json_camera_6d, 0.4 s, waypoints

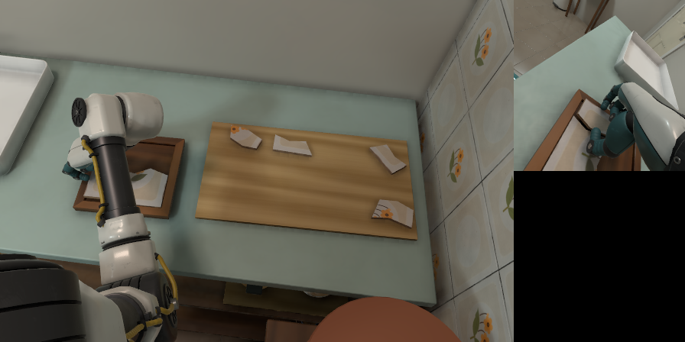R -314 19 856, -6 54 84, -100 -8 -2, 22, tips 17 21 107, 17 71 108, 6 45 63, -10 42 56, -22 41 52. Base. Camera 779, 4 -52 -85
{"arm": {"position": [-0.314, 0.019, 0.856], "rotation": [-0.052, 0.840, -0.541, -0.997, -0.077, -0.024], "gripper": 0.022, "thumb": [0.017, 0.021, 0.107], "index": [0.017, 0.071, 0.108], "middle": [0.006, 0.045, 0.063], "ring": [-0.010, 0.042, 0.056], "little": [-0.022, 0.041, 0.052]}, "base": [0.000, 0.000, 0.000]}

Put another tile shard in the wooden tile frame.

{"arm": {"position": [-0.313, 0.025, 0.860], "rotation": [-0.053, 0.840, -0.541, -0.997, -0.079, -0.025], "gripper": 0.007, "thumb": [0.017, 0.031, 0.104], "index": [0.018, 0.061, 0.104], "middle": [0.006, 0.045, 0.063], "ring": [-0.011, 0.043, 0.056], "little": [-0.022, 0.042, 0.052]}, "base": [0.001, 0.000, 0.000]}
